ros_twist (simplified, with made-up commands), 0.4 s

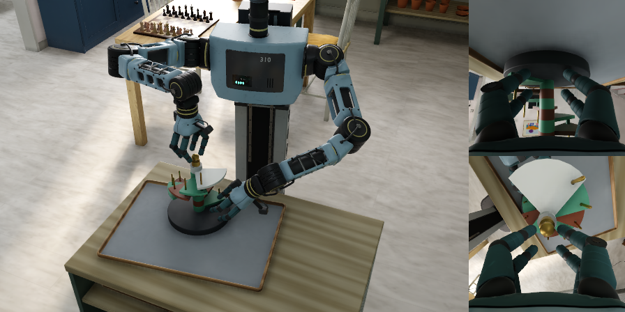R 473 -128 1037, 0 0 -100, 86 -50 0, 29, tips 19 -23 131, 19 23 131, -19 23 131, -19 -23 131. L 493 -37 857, -9 -70 -71, 99 -13 0, 48, tips 19 32 131, 19 -32 131, -19 -32 131, -19 32 131. Base. Camera 1602 237 1889, -79 -16 -59, -20 98 -1

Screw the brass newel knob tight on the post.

right_twist: {linear: {x: 0.035, y: 0.002, z: 0.000}, angular: {x: -0.01, y: -0.01, z: 1.96}}
right_gripper: {position: 0.029}
right_thumb: {thumb_x: 0.000, thumb_y: 0.000, thumb_z: 0.000}
right_index: {index_x: 0.000, index_y: 0.000, index_z: 0.000}
right_middle: {middle_x: 0.000, middle_y: 0.000, middle_z: 0.000}
right_ring: {ring_x: 0.000, ring_y: 0.000, ring_z: 0.000}
left_twist: {linear: {x: 0.000, y: 0.000, z: 0.000}, angular: {x: 0.00, y: 0.00, z: 0.00}}
left_gripper: {position: 0.045}
left_thumb: {thumb_x: 0.000, thumb_y: 0.000, thumb_z: 0.000}
left_index: {index_x: 0.000, index_y: 0.000, index_z: 0.000}
left_middle: {middle_x: 0.000, middle_y: 0.000, middle_z: 0.000}
left_ring: {ring_x: 0.000, ring_y: 0.000, ring_z: 0.000}
cmd_vel: {linear: {x: 0.000, y: 0.000}, angular: {z: 0.000}}
